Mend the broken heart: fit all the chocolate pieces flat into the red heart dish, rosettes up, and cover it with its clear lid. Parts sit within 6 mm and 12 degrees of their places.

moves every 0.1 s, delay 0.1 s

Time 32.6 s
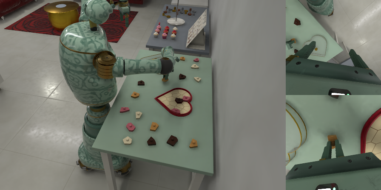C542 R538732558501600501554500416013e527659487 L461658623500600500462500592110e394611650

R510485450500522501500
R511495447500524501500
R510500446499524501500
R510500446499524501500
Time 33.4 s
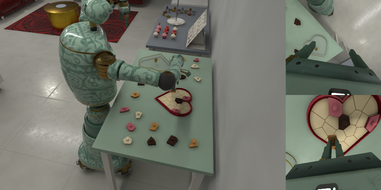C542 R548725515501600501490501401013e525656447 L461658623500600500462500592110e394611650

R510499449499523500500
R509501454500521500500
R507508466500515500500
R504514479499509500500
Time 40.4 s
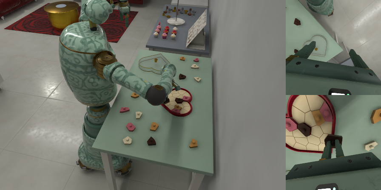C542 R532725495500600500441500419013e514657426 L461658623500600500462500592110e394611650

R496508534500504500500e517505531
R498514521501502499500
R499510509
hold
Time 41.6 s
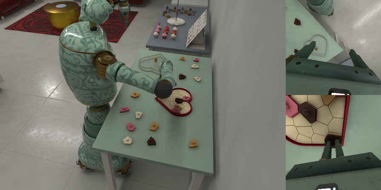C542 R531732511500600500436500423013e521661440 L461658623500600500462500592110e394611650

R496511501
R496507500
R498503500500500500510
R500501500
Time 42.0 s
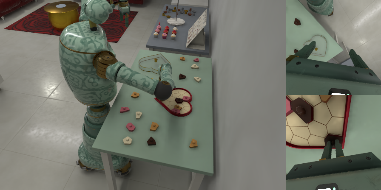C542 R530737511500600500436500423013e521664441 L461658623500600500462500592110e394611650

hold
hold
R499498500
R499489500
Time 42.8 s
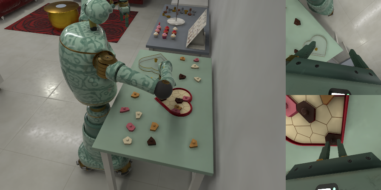C542 R530731510500600500436500423023e521661439 L461658623500600500462500592110e394611650

R488498457500498500500
R486500448500498501500
R486500445500497501500
R486500445500497501500
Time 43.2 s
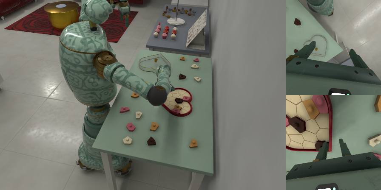C542 R526729493501600500438500422037e511658423 L461658623500600500462500592110e394611650

R486500445500498500500
R486499445500498500500
R486499444500497500500
R486500444
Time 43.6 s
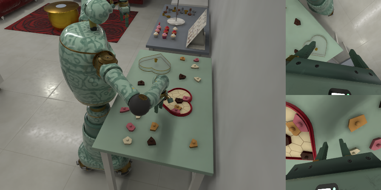C542 R521729469501600501441501419037e491654405 L461658623500600500462500592110e394611650

R486500445500498500500e445491480
R486500445500497501500e446492485
R486500445499497500500
R487500446499498500500
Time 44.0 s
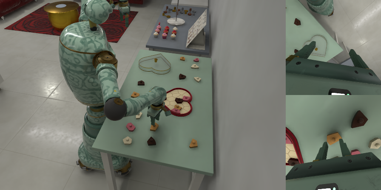C542 R515729445500600501444501417037e467650395 L461658623500600500462500592110e394611650

R489500452500498500500
R491501465
R494503478499499500500
R498502489
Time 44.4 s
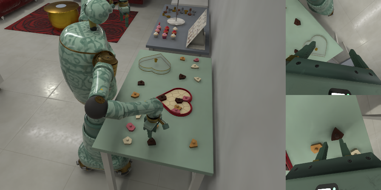C542 R511729424500600501447501415037e451645394 L461658623500600500462500592110e394611650

hold
R500500500
hold
R500501500
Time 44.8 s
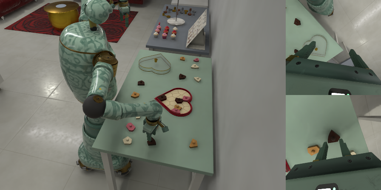C542 R510730422500600500447500415037e450645394 L461658623500600500462500592110e394611650

R501508500e504506500
R502516499
R501518499
R500516500
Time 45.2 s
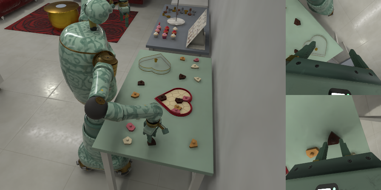C542 R511734421500600500447500415037e451647394 L461658623500600500462500592110e394611650

R500510500
hold
hold
R500500500500500500462
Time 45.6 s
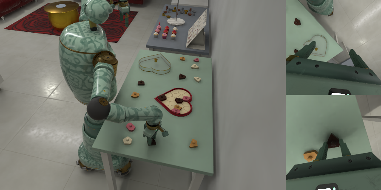C542 R511738421500600500447500415037e454648394 L461658623500600500462500592110e394611650

hold
hold
R499499500
R500497501
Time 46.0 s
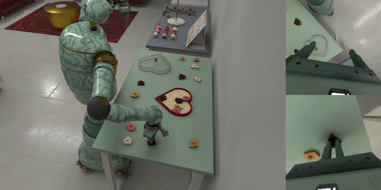C542 R511738421500600500447500415013e454648394 L461658623500600500462500592110e394611650

R504484505500502500500
R511471512500504500500
R520469523500508500500
R529475533500511500500e531509502
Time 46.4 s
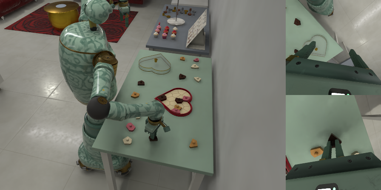C542 R514730425501600500443500418013e454647394 L461658623500600500462500592110e394611650

R536486538500513501500
R539495540500515500500
R538499541500515500500
R538499542500514499500
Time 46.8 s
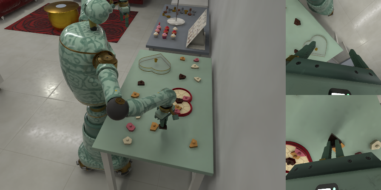C542 R529725442500600500428500431013e472650397 L461658623500600500462500592110e394611650

R537499541500514499500
R537500541500515499500
R538500541500515499500
R538499541500514499500
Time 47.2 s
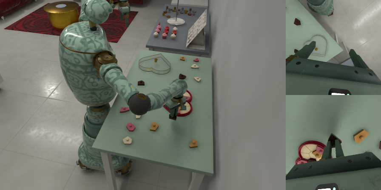C542 R545725460500600500414500449013e494654407 L461658623500600500462500592110e394611650

R538499541500514499500
R538499540499515499500e538502540
R536500538499514499500
R533501535500512499500
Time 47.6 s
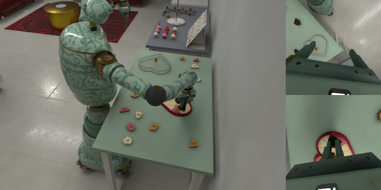C542 R561725478500600500405500469013e511656423 L461658623500600500462500592110e394611650

R524508526500509499500
R515514515500506499500
R507511506
hold
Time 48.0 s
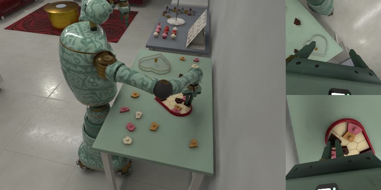C542 R570729489499600500402499481013e520659437 L461658623500600500462500592110e394611650

hold
hold
R498503499500499500500
R497508498500497500500
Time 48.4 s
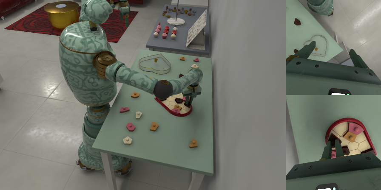C542 R570729489500600500402500480013e520659437 L461658623500600500462500592110e394611650

R498511498
R499512499
R501512500
R502511499
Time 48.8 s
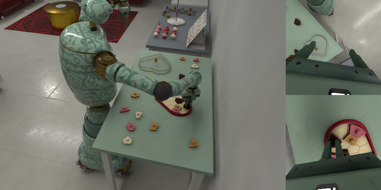C542 R569734488500600500402500478013e520661437 L461658623500600500462500592110e394611650

R502507499
R501503499500500500511
hold
hold
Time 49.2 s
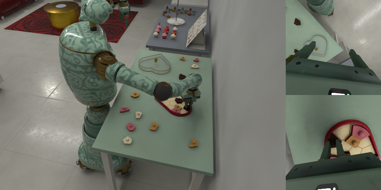C542 R570737488500600500402500478024e520663438 L461658623500600500462500592110e394611650

hold
R499498500
R499489500
R500480499
R500479493500499500500
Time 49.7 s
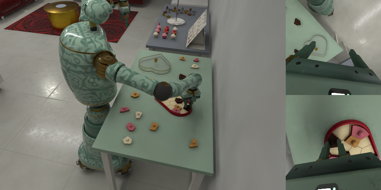C542 R570735488500600500402500478024e520662438 L461658623500600500462500592110e394611650

R499485484500497500513
R498492468500495500500
R497498454500493500500
R497500445501491500500
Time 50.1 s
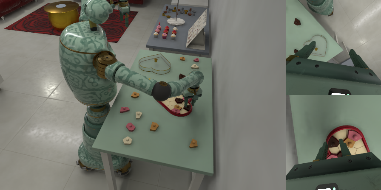C542 R570729481500600500403500474037e518659432 L461658623500600500462500592110e394611650

R497500442500490500500
R497499441500491500500
R497499441500491501500
R497500440500490500500
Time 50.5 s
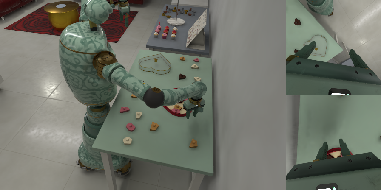C542 R569729456501600500408501461037e508657419 L461658623500600500462500592110e394611650

R497500441500490500500
R497499444500491500500
R498499449499492500500
R499501462499494500500
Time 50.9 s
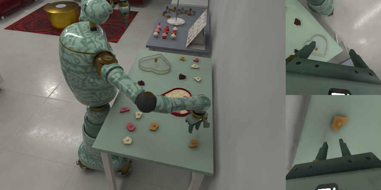C542 R568729431500600501415501448037e500656412 L461658623500600500462500592110e394611650

R499503477500496500500
R499502490
R500500497
hold
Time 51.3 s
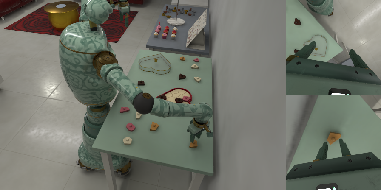C542 R568730419500600501418500442037e499656410 L461658623500600500462500592110e394611650

hold
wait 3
R499500501
hold
hold
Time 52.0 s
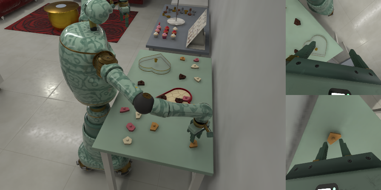C542 R568730420500600501418500442037e499656410 L461658623500600500462500592110e394611650

hold
R500508500
R501515499
R501518499
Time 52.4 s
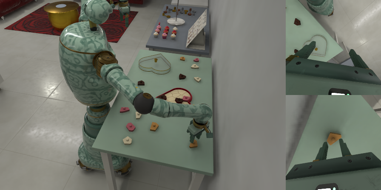C542 R568732420500600501418500442037e499656411 L461658623500600500462500592110e394611650

R500516500
R499510500
R500503500499500499463
hold
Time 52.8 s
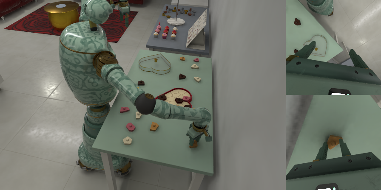C542 R569738419500600500418500442035e500658412 L461658623500600500462500592110e394611650

R500500500500500500500
hold
R499497501
R499484507500501500500
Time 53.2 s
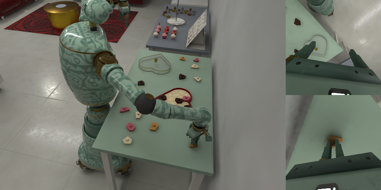C542 R569738419500600500418500443013e500658412 L461658623500600500462500592110e394611650

R499471517500502500500
R498469533500504500500
R497475547500506501500e504491503
R497485555500507501500
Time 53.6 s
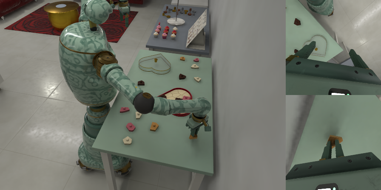C542 R568727430501600500416501446013e499656411 L461658623500600500462500592110e394611650

R496495559500508500500
R496500560501508500500
R496500561501507500500
R496499560500507500500
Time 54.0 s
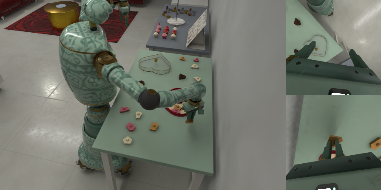C542 R566725455501600500410501456013e504655415 L461658623500600500462500592110e394611650

R496499560500508500500
R496500560501508500500
R496500560501508500500e523502532
R496499560500507500500
